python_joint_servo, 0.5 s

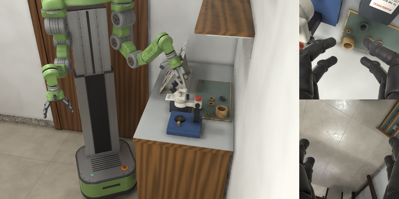R joints 14 -38 69 87 110 160 6, 372 -268 125, 0 0 -100, 0 100 0, 126, tips 18 -74 147, 18 74 147, -18 74 147, -18 -74 147. L joints 26 -15 65 85 106 145 74, 449 452 256, 23 40 -89, -96 24 -14, 42, tips 19 29 147, 18 -29 147, -18 -29 147, -18 29 147. Torso joints 844. Base. Camera 1938 -199 1155, -81 24 -54, 29 96 -1
right.servo_j([0.241, -0.669, 1.198, 1.511, 1.917, 2.786, 0.104])
right.gripper.move(0.126)
right.move_thumb(0.018, -0.074, 0.147)
right.move_index(0.018, 0.074, 0.147)
right.move_middle(-0.018, 0.074, 0.147)
right.move_ring(-0.018, -0.074, 0.147)
left.servo_j([0.458, -0.266, 1.141, 1.491, 1.847, 2.539, 1.299])
left.gripper.move(0.042)
left.move_thumb(0.019, 0.029, 0.147)
left.move_index(0.018, -0.029, 0.147)
left.move_middle(-0.018, -0.029, 0.147)
left.move_ring(-0.018, 0.029, 0.147)
torso.move(0.844)
base.move(0.000, 0.000, 0.000)

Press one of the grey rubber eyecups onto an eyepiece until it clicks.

right.servo_j([0.240, -0.671, 1.199, 1.513, 1.916, 2.786, 0.105])
left.servo_j([0.700, 0.036, 0.890, 1.130, 2.163, 2.404, 0.995])
left.move_index(0.018, -0.030, 0.147)
left.move_middle(-0.018, -0.030, 0.147)
